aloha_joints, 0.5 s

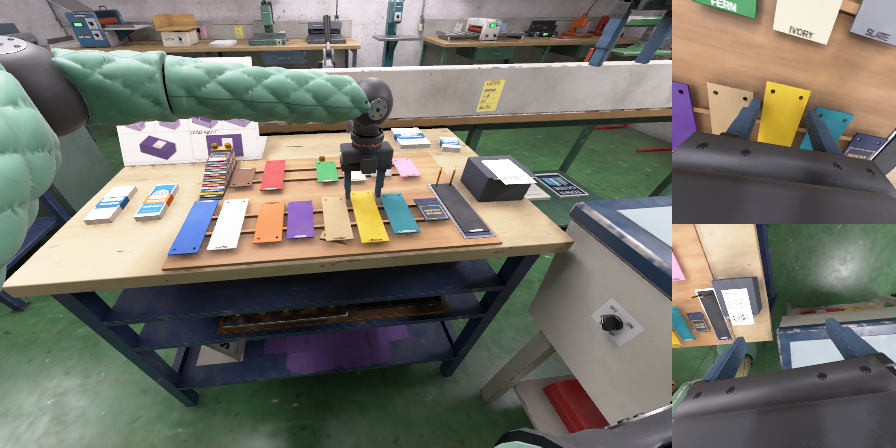R joints 1 113 14 92 114 -102 7, 598 -718 308, 0 0 -100, 0 -100 0, 110. L joints 104 8 -98 98 103 -82 81, 654 -219 36, 0 0 -100, -13 -99 0, 63. Torso joints 472. Camera 142 -27 400, 74 -18 -65, -24 -97 0
[1.823, 0.139, -1.714, 1.717, 1.794, -1.427, 1.410, 0.58, 0.009, 1.969, 0.246, 1.599, 1.983, -1.789, 0.123, 1.00, 0.472]

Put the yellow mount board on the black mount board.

[1.813, 0.137, -1.720, 1.717, 1.785, -1.422, 1.411, 0.49, 0.009, 1.969, 0.246, 1.599, 1.983, -1.789, 0.123, 1.00, 0.472]
